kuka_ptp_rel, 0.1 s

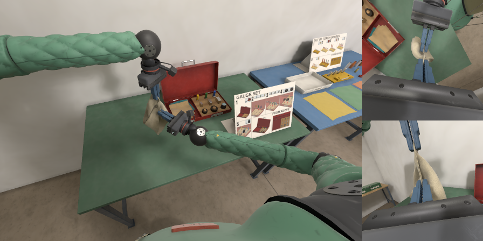R joints 21 48 -55 128 -57 -20 98, 636 -52 286, 72 68 15, 69 -73 0, 3. L joints 93 27 -94 113 92 -86 -52, 649 -42 377, -1 -1 -100, -68 74 0, 3. Torso joints 889. Base. Head -14 49. Camera 140 -22 795, 63 -16 -76, -25 -97 0

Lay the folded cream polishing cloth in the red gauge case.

R: PTP_REL {A1 -0.70, A2 -0.40, A3 1.00, A4 -0.30, A5 -1.09, A6 1.05, A7 1.10}
R: GRIP(1.7)
L: GRIP(0.8)
